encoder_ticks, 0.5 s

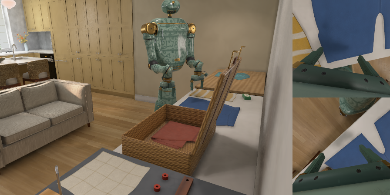R joints 8 -3 12 90 136 118 128, 377 -288 911, 0 0 -100, 0 100 0, 110. L joints 8 -2 -30 90 43 -120 71, 340 72 916, 0 0 -100, 0 -100 0, 110. Torso joints 542. Base. Camera 1652 -1262 1405, -81 50 -30, 52 85 -1
2140,2015,2180,3069,3593,3395,3508,110,2140,2027,1707,3074,2536,682,2858,110,542,0,0,2048

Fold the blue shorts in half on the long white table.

2137,2021,2171,3096,3583,3426,3499,110,2136,2021,1715,3098,2543,652,2867,110,513,0,0,2048
